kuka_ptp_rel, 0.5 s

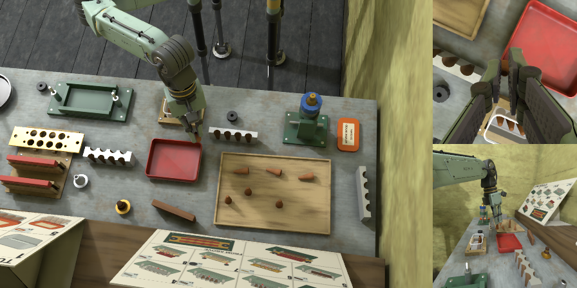R joints 58 98 -68 115 99 -93 -150, 698 32 112, 24 13 -96, 50 -87 1, 7. Torso joints 534. Camera 1135 264 1130, -37 -15 -92, -21 97 -8

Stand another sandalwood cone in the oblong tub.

PTP_REL {A1 14.29, A2 -4.91, A3 6.64, A4 14.07, A5 4.92, A6 -3.06, A7 -3.11}
GRIP(4.7)
